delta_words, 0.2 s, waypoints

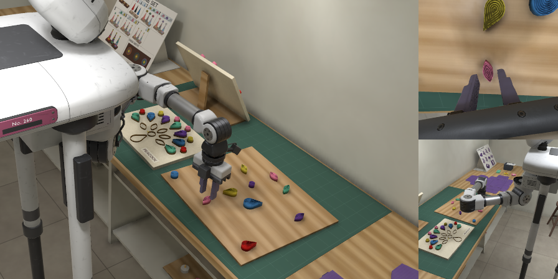R 109 991 1209, 1 100 1, 76 0 -65, 31. Base. Camera 1843, 6 55 83, 99 -11 0

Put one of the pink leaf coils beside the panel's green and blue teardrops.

R right 1 down 10 away 1 tipaway 0 B500500500
